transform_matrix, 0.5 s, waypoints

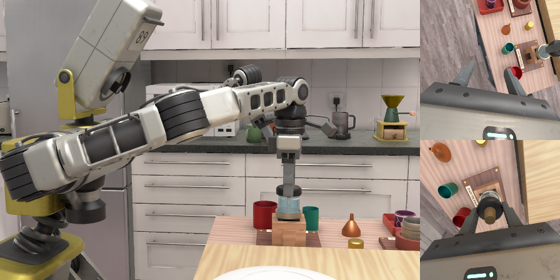R 490 67 133, 0 0 -100, 5 -100 0, 53. L 448 302 185, 49 -17 -86, -33 -94 0, 66. Base. Camera 600 -1003 397, -26 96 -15, 97 26 -1
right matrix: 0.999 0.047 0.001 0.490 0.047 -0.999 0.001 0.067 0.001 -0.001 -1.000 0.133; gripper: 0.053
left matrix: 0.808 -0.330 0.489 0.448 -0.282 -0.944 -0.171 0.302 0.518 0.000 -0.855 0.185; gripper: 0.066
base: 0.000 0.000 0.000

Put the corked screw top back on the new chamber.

right matrix: 0.475 -0.880 0.002 0.490 -0.880 -0.475 -0.001 0.067 0.002 -0.002 -1.000 0.132; gripper: 0.043
left matrix: 0.808 -0.330 0.489 0.448 -0.282 -0.944 -0.171 0.302 0.518 0.000 -0.856 0.185
